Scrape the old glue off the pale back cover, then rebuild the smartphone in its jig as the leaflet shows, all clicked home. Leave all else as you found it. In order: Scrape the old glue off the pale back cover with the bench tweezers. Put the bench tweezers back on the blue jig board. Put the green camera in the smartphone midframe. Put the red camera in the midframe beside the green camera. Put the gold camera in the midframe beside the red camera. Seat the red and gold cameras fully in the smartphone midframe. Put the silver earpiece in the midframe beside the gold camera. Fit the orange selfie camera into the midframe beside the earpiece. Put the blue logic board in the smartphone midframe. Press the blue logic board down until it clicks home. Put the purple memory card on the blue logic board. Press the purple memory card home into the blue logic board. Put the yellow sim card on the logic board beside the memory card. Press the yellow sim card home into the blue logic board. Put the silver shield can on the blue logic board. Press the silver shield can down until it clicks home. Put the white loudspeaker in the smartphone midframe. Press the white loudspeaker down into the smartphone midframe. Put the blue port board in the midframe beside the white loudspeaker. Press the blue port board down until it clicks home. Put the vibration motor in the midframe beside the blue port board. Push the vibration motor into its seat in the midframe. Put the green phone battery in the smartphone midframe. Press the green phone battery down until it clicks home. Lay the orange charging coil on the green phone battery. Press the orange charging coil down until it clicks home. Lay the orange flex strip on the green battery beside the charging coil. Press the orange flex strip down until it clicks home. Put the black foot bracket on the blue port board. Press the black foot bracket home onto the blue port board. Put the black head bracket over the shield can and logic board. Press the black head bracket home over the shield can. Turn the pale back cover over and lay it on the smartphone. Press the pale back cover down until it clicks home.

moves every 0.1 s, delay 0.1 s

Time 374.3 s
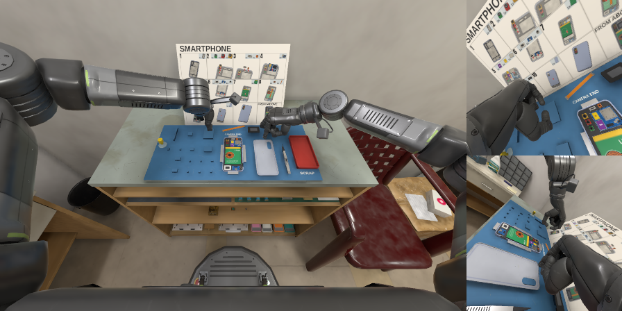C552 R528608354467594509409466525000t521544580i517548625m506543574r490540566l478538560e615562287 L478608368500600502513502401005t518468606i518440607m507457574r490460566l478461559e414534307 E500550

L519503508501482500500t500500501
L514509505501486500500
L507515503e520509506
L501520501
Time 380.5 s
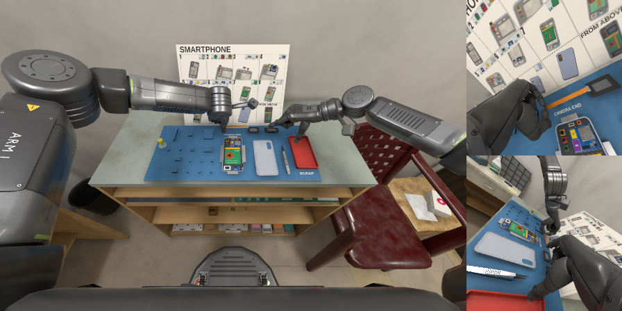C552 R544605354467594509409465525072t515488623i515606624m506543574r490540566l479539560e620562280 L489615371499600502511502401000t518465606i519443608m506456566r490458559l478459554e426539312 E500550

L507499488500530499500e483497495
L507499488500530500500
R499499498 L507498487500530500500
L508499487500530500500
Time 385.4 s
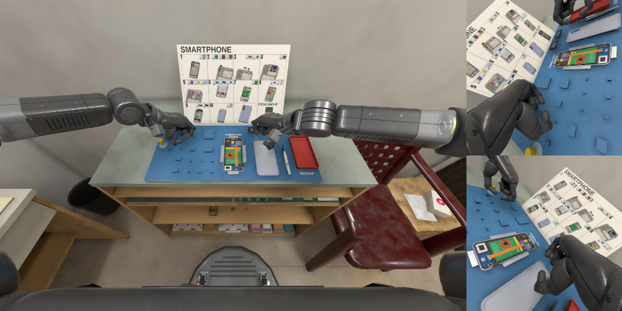C552 R522606347487599510450484585019t517523607i517570608m506543574r490540566l479539560e614548290 L454612351501600501429501429006t518468606i518437608m506457574r490460566l478461560e380541285 E500550

R480499494497518497500t500498500i500499500m501500500r499500500l501500500 L500499499
R480498493497518497500t500501500i500497500m500500499r500500499l501500499e467495525
R479499493496518497500i500501501m500500501r500500501l500500501
R479498493496518497500i500501500
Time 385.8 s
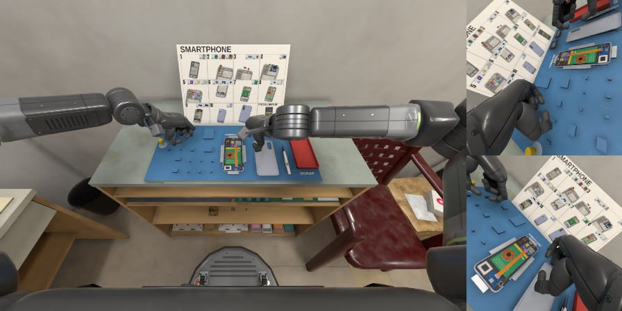C552 R514606344493599509472489596017t517524606i517568608m506543574r490540565l479539559e603548299 L453612351500600500429500429006t518468606i518437608m506457574r490460566l478461560e380541284 E500550

R480499494496517497500
R481500494496517497500
R481501494496517498500
R484506494497514498500
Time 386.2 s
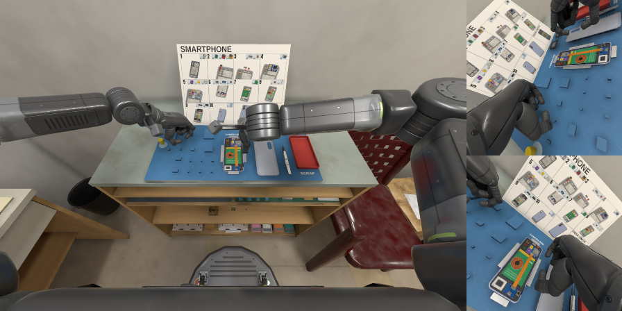C552 R506606342498600504496496600017t517525606i517569608m506543574r490540566l478539559e589547307 L454611351500600500429500429006t518468606i518437608m506457574r490460566l478461560e380541284 E500550

R489513496498510498500
R495519498
R499522499e494510502
R501522499
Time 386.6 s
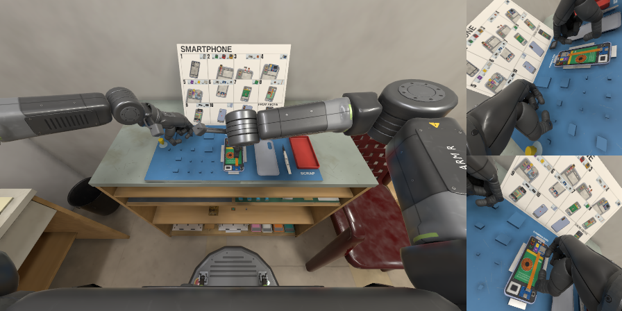C552 R502612341500600502508498600017t517525606i517569608m506543574r490540566l478539559e579550311 L454612351500600500429500429006t518468606i518437608m506457574r490460566l478461560e381541284 E500550

R501520499
R501513498
R501504499 L501499499
hold
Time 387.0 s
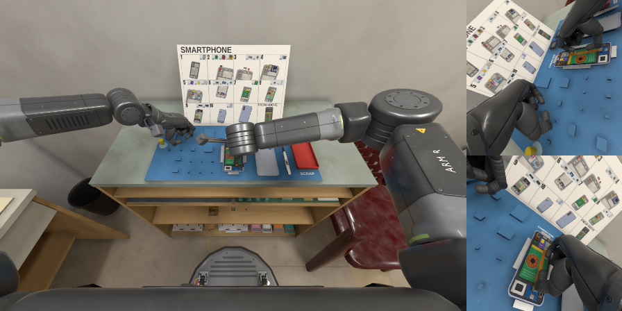C552 R502619341500600502507498600017t517525606i517569608m506543574r490540566l478539559e578554311 L454612351500600500429500429006t518468606i518437608m506457574r490460566l478461560e380541284 E500550

hold
R501499499
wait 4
R502499499 L502499499
hold
hold
hold
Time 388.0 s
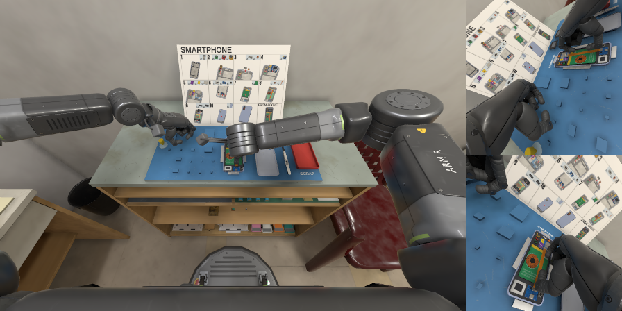C552 R502619341500600502507498600017t517525606i517569608m506543574r490540566l478539559e578554311 L454612351500600500429500429006t518468606i518437608m506457574r490460566l478461560e381541285 E500550

R502504500
R503508500500501500500
R503510500
R502508500
R501508499
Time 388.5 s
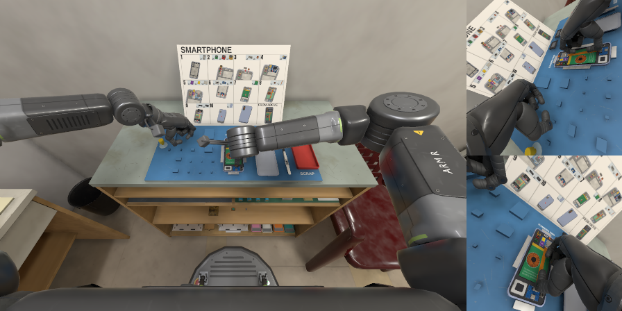C552 R503622341500600502508498600017t517525606i517569607m506543574r490540566l478539559e578556311 L454612351500600500429500429006t518468606i518437608m506457574r490460566l478461560e381541285 E500550

R501511498500500500500t501500501
L501499500
Rt501499502
Ri500500502
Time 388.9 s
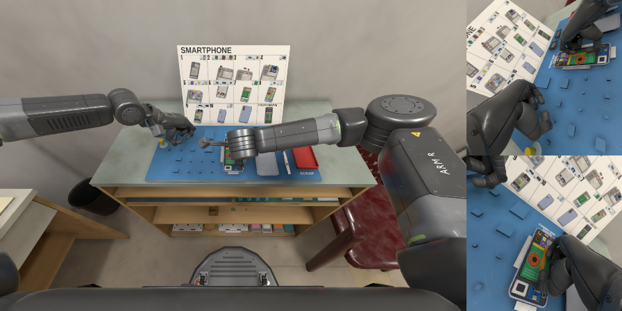C552 R503622342500600503508497600016t516526605i517570606m506543574r490540566l478539559e578557312 L454612351500600500429501429006t518468606i518437608m506457574r490460566l478461560e381541286 E500550

Rt502498503
Ri499500503
Rt502498503i499501503
R502504499t502497503
R502499499t502497504
R502494499t502497503e499492501
R502490499t502497502e502492500
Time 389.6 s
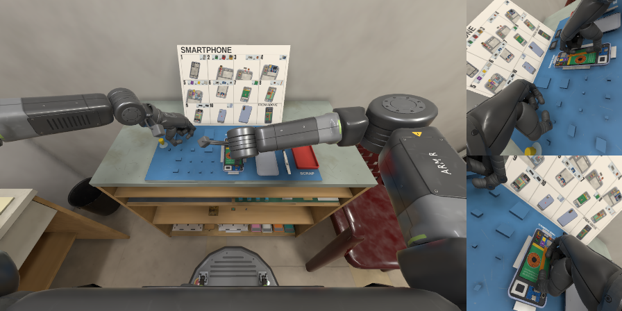C552 R503622342500600502508498600016t517525607i517569608m506543574r490540566l478539559e579557311 L454612351500600500429500429006t518468606i518437608m506457574r490460566l478461560e381541285 E500550

R504483501e504489499
R510478506t499501499i500499499e510487497
R524484518500499500500t498502498e523489492
R536492530e532494488
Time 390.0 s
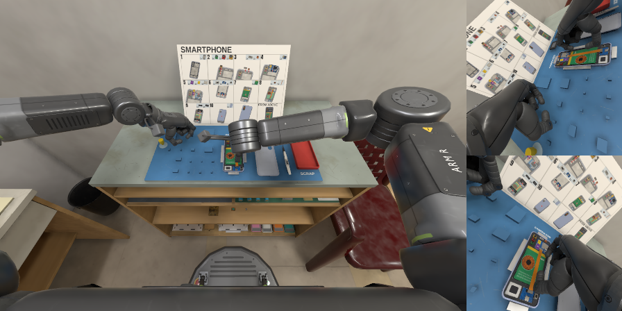C552 R504616343500600502508498600020t518522608i517570609m506543574r490540566l478539559e580552311 L454612351500600500429500429006t518468606i518437608m506457574r490460566l478461560e381541285 E500550

R544497537500498500500i500500499e535497485
R545500538e530499486
R545499538501498500500e529499485
R545499537e523500487
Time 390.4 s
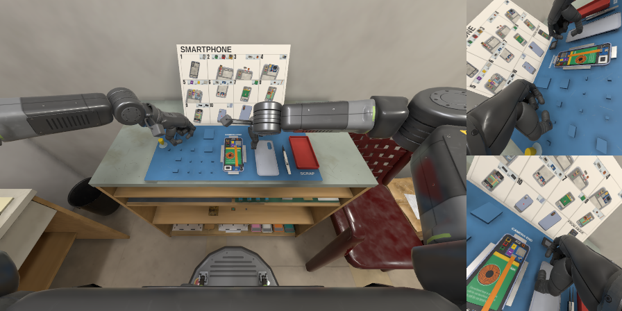C552 R519614356500600501506499600017t516524607i517569608m506543574r490540566l478539559e592550306 L454612351500600500429500429006t518468606i518437608m506457574r490460566l478461560e380541285 E500550

R544499536500498500500e520500488
R539500533e514501491
R527506522e509504494
R514511511e503507498
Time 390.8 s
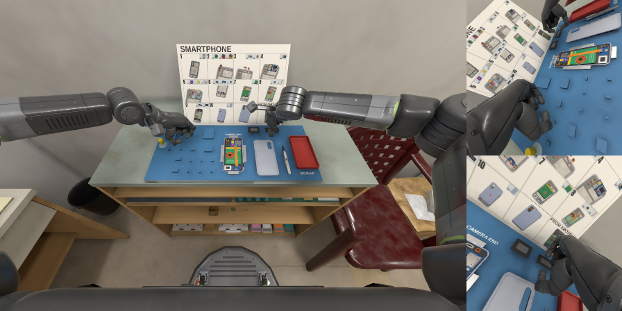C552 R536614370500600501503499600017t516524606i517570608m506543574r490540566l478539559e600550301 L454611351500600500429500429006t518468606i518437608m506457574r490460566l478461560e380541284 E500550

R504510502e500506500
R500504500501500500500e500503500
R500499499
hold
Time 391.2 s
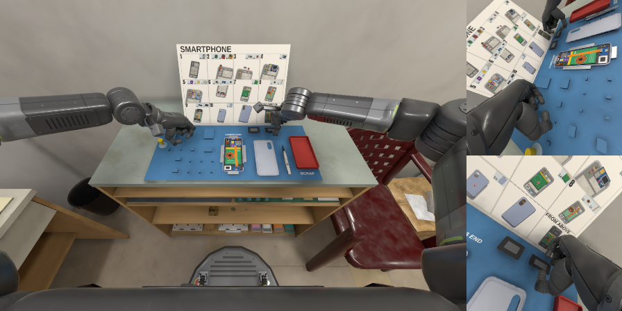C552 R540618373500600502503498600017t516524606i517570608m506543574r490540566l478539559e601552300 L454612351500600500429500429006t518468606i518437608m506457574r490460566l478461560e380541284 E500550

hold
R500499499
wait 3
R500502499500499500500
R500506500
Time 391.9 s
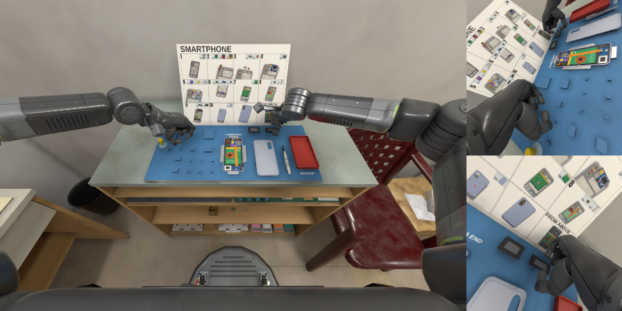C552 R540618373500600502503498600017t516524606i517570608m506543574r490540566l478539559e601552300 L454611351500600500429500429006t518468606i518437608m506457574r490460566l478461560e380541284 E500550

R500507500
R500506500
R500503499500500501500
hold
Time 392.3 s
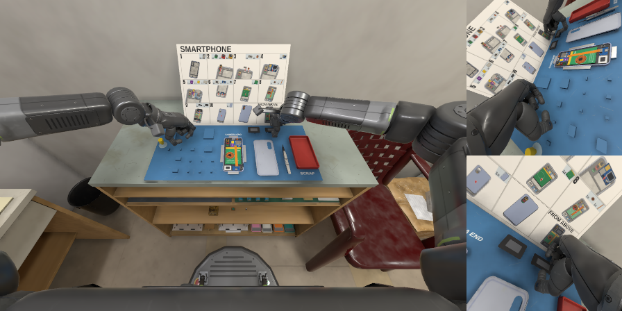C552 R540621374500600502502498600017t516524606i517570608m506543574r490540566l478539559e600554301 L454611351500600500429500429006t518468606i518437608m506457574r490460566l478461560e380541284 E500550

hold
Rt501502500i501497500
Rt501504500i501495500
Rt501504500
Rt500504500i500495500
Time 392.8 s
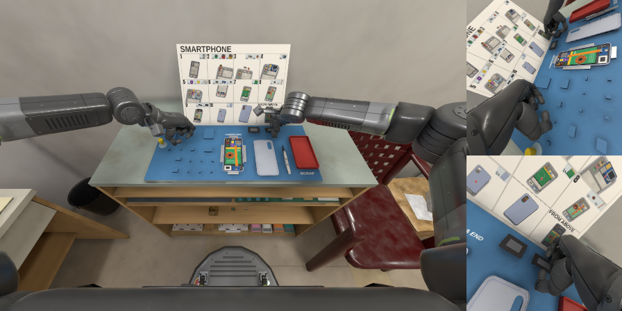C552 R539621374499600502502498600015t517526607i518567608m506543574r490540566l478539559e601554301 L454611351500600500429500429006t518468606i518437608m506457574r490460566l478461560e380541284 E500550

Ri500495500
Rt500499500i499500500
Rt500500499i500498499m500500499r500500499l500500499
Rm500500497r500500497l501500497
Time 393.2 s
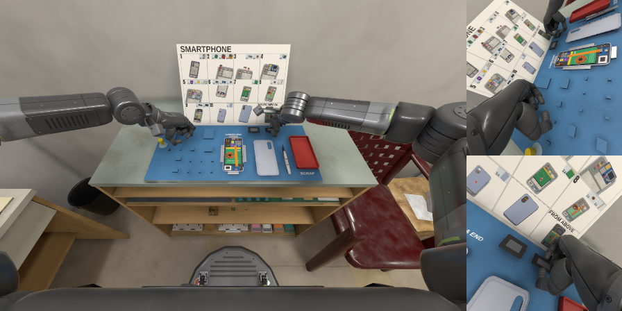C552 R540621374499600502502498600011t517528607i518564608m506543574r490540566l478539559e601554301 L454611351500600500429500429006t518468606i518437608m506457574r490460566l478461560e380541284 E500550

Rt500503499i500496499
Rm500500497r500500497
Rm500500497r500500497l500500498
Rm500500497l500500498
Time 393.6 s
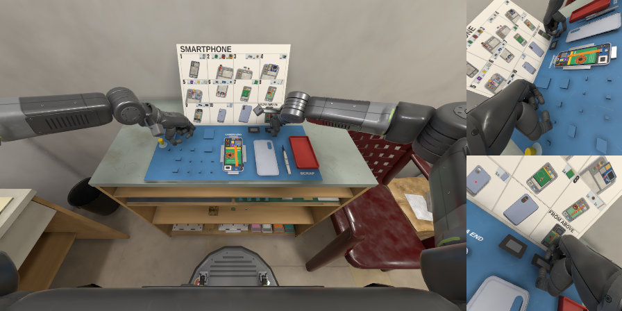C552 R540621374499600502502498600010t517529606i518563608m506543571r490540563l479539557e601554301 L454611351500600500429500429006t518468606i518437608m506457574r490460566l478461560e380541284 E500550

Ri501496499m500500497r500501498l500501498
Rm500500497r500501498
R500494499
R500483498
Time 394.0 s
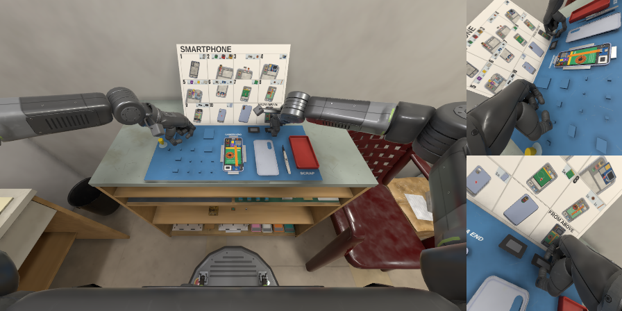C552 R540621374499600502502498600009t517529607i518563608m506544567r490541560l479540554e601554301 L454611351500600500429500429006t518468606i518437608m506457574r490460566l478461560e380541285 E500550

R493477491
R482481478e498489501
R471491465e494491504
R465496459e489496507
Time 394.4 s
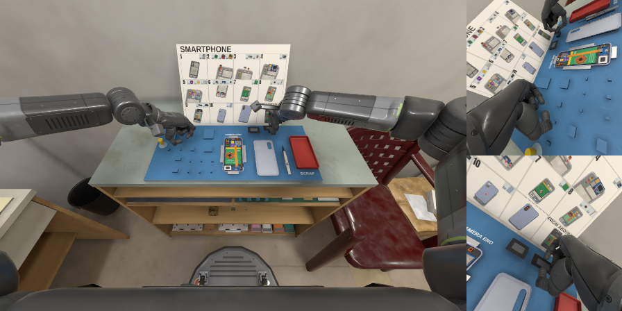C552 R535614368499600502502498600009t517529607i518562608m506543566r490541560l479540554e601551300 L454612351500600500429500429006t518468606i518437608m506457574r490460566l478461560e380541284 E500550

R463499457e486500509
R463498457
R463499456
R464499457
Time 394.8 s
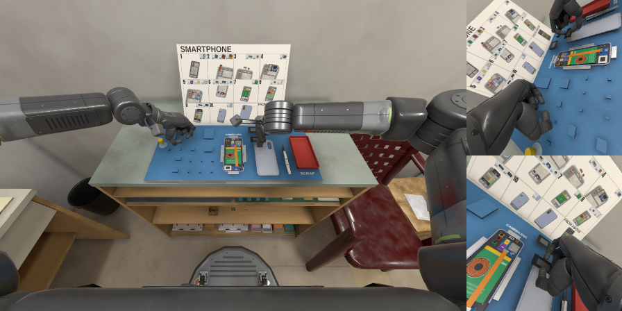C552 R521614352499600502502498600009t517529607i518562608m506543566r490541560l479540554e596550303 L454611351500600500429500429006t518468606i518437608m506457574r490460566l478461560e380541284 E500550

R463500457e469501515
R463499457
R467500461
R474502468
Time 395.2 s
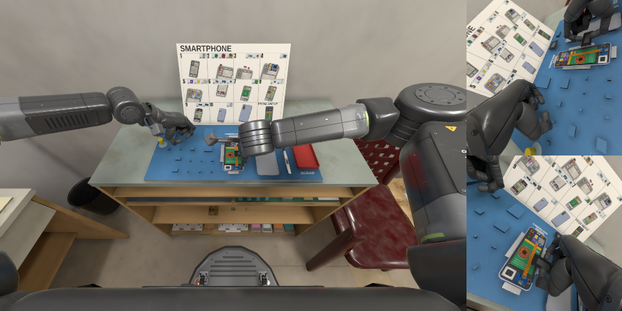C552 R506613335499600502502498600009t517529607i518562608m506543566r490541560l479540554e586550309 L454611351500600500429500429006t518468606i518437608m506457574r490460566l478461560e380541284 E500550

R483506478
R491509488
R498511495
R500512498
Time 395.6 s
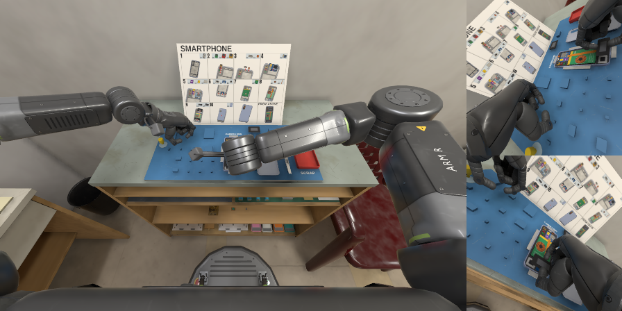C552 R500616328500600502502498600009t517529607i518562608m506543566r490541560l479540554e577553312 L454611351500600500429500429006t518468606i518437608m506457574r490460566l478461560e381541284 E500550

R501510499
R501505499
hold
hold
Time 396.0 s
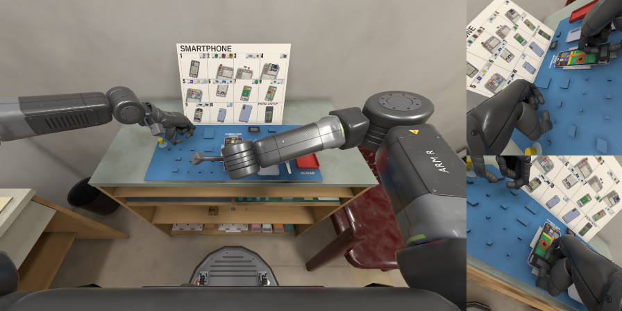C552 R499620327500600502502498600009t517529607i518562608m506543566r490541560l479540554e576556312 L454611351500600500429500429006t518468606i518437608m506457574r490460566l478461560e380541284 E500550

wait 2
R501500501500501500500e497497500
R501501502500502500500
R500502502
R501503500i500497498m500501500r500501499l500500499
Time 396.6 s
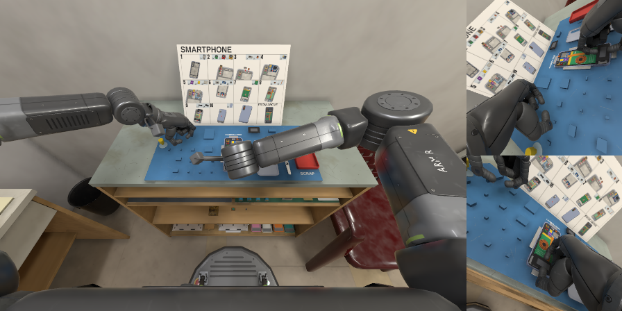C552 R500621328500600502504498600009t517529607i518562608m506543566r490541560l479540554e576556312 L454612351500600500429500429006t518468606i518437608m506457574r490460566l478461560e381541285 E500550

Rt500500499i500499499m500500502r500500501l500500501
Rt500498500i499503499m500500505r500500504l500500503
Rt500496501i499506500m500500506
Rt500496501m500500506l500500503
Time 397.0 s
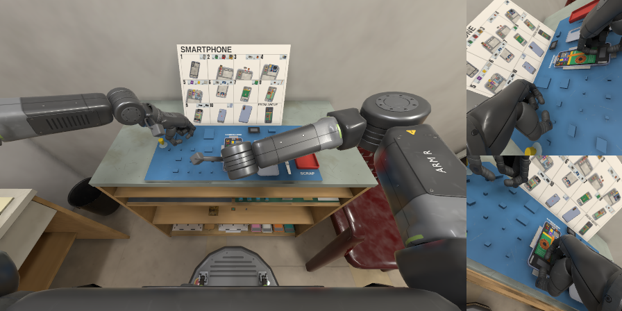C552 R500621328500600502504498600010t517528606i518563607m506543569r490541562l478540556e576556312 L454612351500600500429500429006t518468606i518437608m506457574r490460566l478461560e381541285 E500550

Rt500496500r500500502
Rr500500502
Rt500499499l500500501
R500499498t500501500r500500502
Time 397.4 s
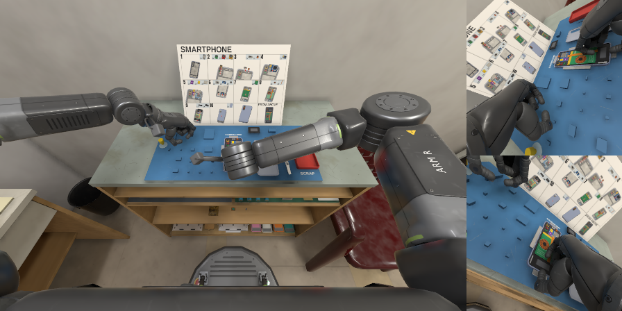C552 R500621328500600502504498600017t517524606i517568608m506543574r490541565l478540558e576556312 L454612351500600500429500429006t518468606i518437608m506457574r490460566l478461560e381541285 E500550

R500496498r500499501
R501493499l501499501
R501493499
R501496499t500503500i500497500
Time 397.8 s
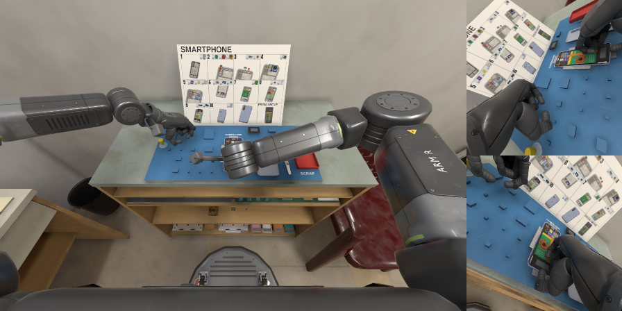C552 R500620328500600502504498600016t517525607i517568608m506543574r490540566l478540559e576556312 L454612351500600500429500429006t518468606i518437608m506457574r490460566l478461560e381541285 E500550

R501498499t500508500i500495500
R502499499500499499500t500510500
Rt500503500i500495500
R502499499i501495500
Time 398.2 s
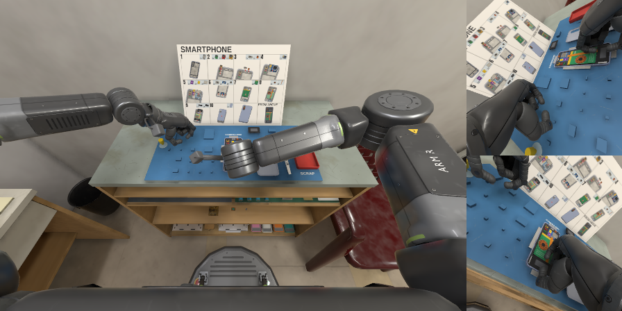C552 R500620328500600501503498600006t517533607i518564608m506543574r490540566l479539559e576555312 L454612351500600500429500429006t518468606i518437608m506457574r490460566l478461560e381541285 E500550

Rt500498500i500495500
Rt500501500i500497500
Rt500503500
Rt500501499i500497499
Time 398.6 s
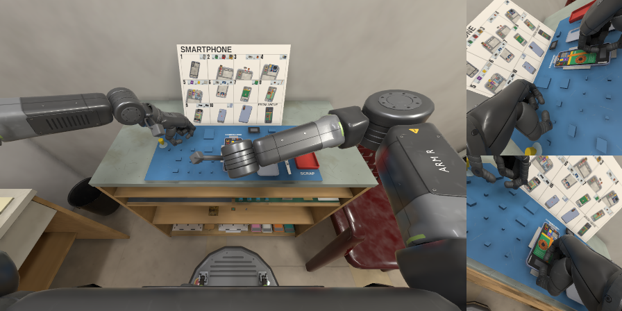C552 R500620328501600501503499600004t517532607i518559608m506543574r490540566l479539559e576555312 L454612351500600500429500429006t518468606i518437608m506457574r490460566l478461560e381541285 E500550

Rt501502498i501496498m500500497r500500497l500500498
Rt500500499i500499500m500500501r499500500l500500501
Rt500502499i500499499m500500499r500500499l500500499
Rt500501501i500502501m500500502r500500502l500500501
hold
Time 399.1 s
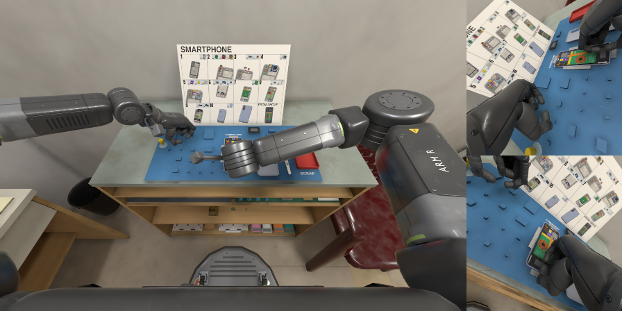C552 R500620328501600501503499600001t518535605i519557607m506543573r490540565l479539559e576555312 L454612351500600500429500429006t518468606i518437608m506457574r490460566l478461560e381541285 E500550

R501501499
R501505499
R501508499
R501509499
R501510498500500501500
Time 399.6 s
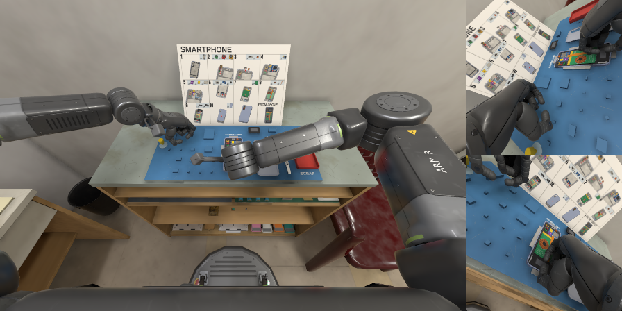C552 R500621328501600502503498600001t518535606i519558607m506543574r490540566l479539559e576556312 L454612351500600500429500429006t518468606i518437608m506457574r490460566l478461560e381541285 E500550

R501513498i499501501
R501514498
hold
Rt501502501i500498501m500500497r500501498l500500498
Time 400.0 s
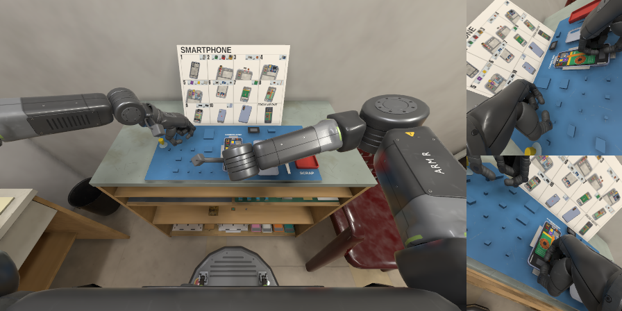C552 R499622329499600503503497600001t517535604i519559606m506543574r490540566l479539559e576558313 L454612351500600501429501429006t518468606i518437608m506457574r490460566l478461560e380541286 E500550

Rr500500497
Rm500500497l501500497
Rm500500497r500500497
R501508498m500500497r500500497l501501498
R501502498
R501496498m500500497r500501498l500501498e498493501
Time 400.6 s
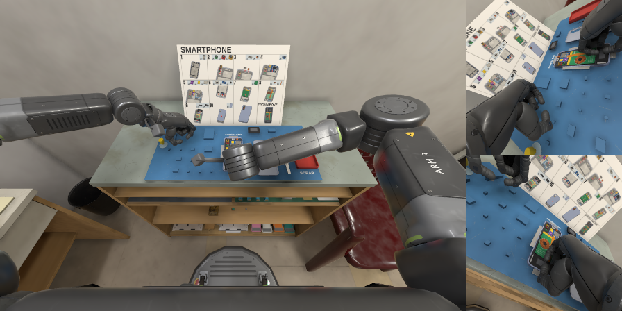C552 R500622329499600503504497600000t517536604i519558605m507544570r490540562l479539556e576558312 L454612351500600500429500429006t518468606i518437608m506457574r490460566l478461560e380541285 E500550

R501491498r500501498e499490501
R502484501t500499501i500501501r500501499e502488500
R505478506t499492502i499508501m500500502r500500502l500500502
R511480519t499486502i498515501m500500505
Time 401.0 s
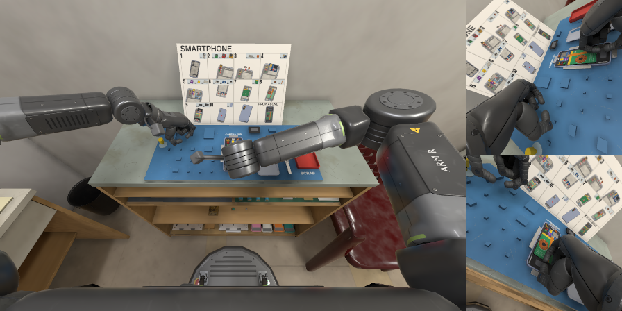C552 R500619328500600501503499600000t518537605i519557607m507544567r490541560l479541554e577554312 L454611351500600500429500429006t518468606i518437608m506457574r490460566l478461560e381541284 E500550

R518489536t499485500i498515500m500500506l501498503
R524497549t499489500m500500505r500500502l500498503
R526499553l500499503e521497492
R526499552r500500502e514496494
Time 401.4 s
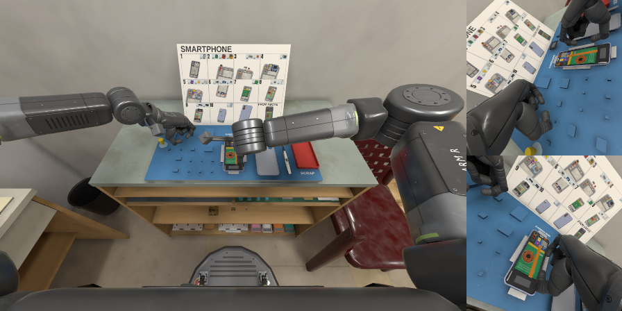C552 R506614341500600501503499600021t517522606i517573607m507543573r490541563l479539557e583551310 L454611351500600500429500429006t518468606i518437608m506457574r490460566l478461560e381541285 E500550

R526498552501500500500r500500502e511497495
R525499551e507501497
R525499550r500500502e503502499
R520503540e500504500
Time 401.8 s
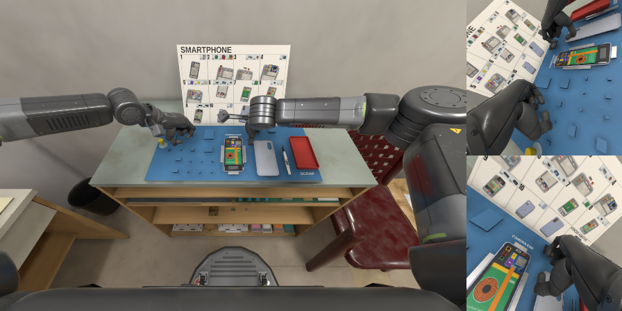C552 R516614362500600501503499600024t516520607i516574607m507543574r491541565l479539559e588551308 L454612351500600500429500429006t518468606i518437608m506457574r490460566l478461560e380541285 E500550

R512510523
R505512509
hold
hold
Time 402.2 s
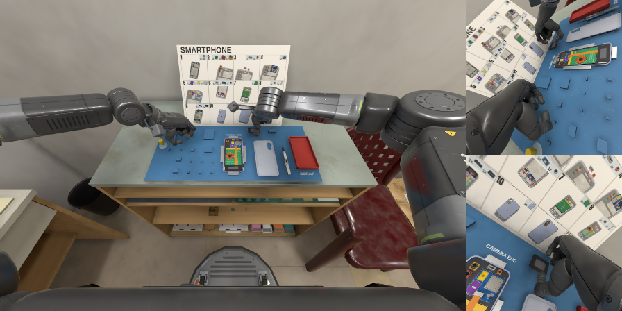C552 R521618373500600501503499600024t516520607i516574607m507543574r491541566l479539559e588553308 L454612351500600500429500429006t518468606i518437608m506457574r490460566l478461560e380541284 E500550

hold
hold
hold
R500503500
R500506500
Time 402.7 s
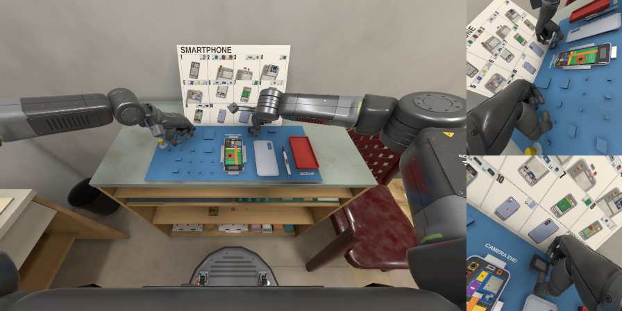C552 R521618373500600502503498600024t516520607i516574607m507543574r491541566l479539559e588554308 L454612351500600500429500429006t518468606i518437608m506457574r490460566l478461560e380541285 E500550

R500507500
R501505499
R501503499
hold
